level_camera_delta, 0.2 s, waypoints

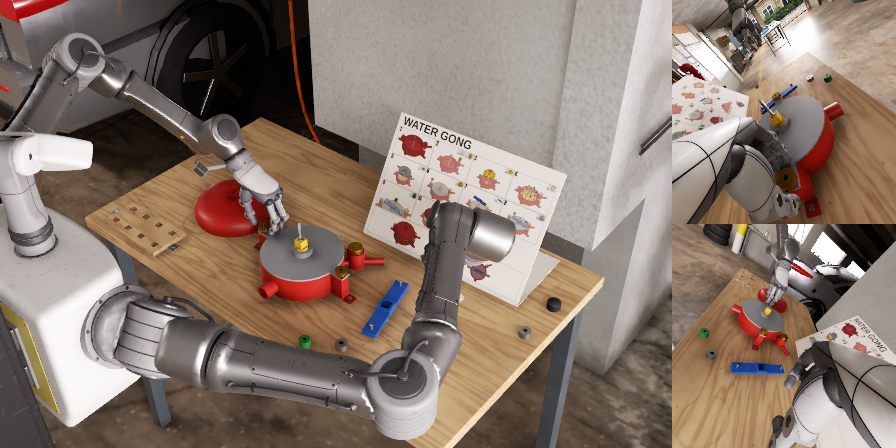R 163 1098 1180, 0 100 0, -43 0 90, 24, tips 15 23 122, 17 78 124, 7 47 80, -11 44 72. L -209 1192 1515, -1 100 0, -86 -1 50, 39, tips 14 -23 134, 25 -80 135, 7 -78 135, -11 -45 66. Base. Camera 1273, -2 62 78, 100 3 0

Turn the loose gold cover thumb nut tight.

R500500500t499500500i500500500m500500500r500500500 L502499498500442499499t500500500i501502501m500500500r500501504 B500500500
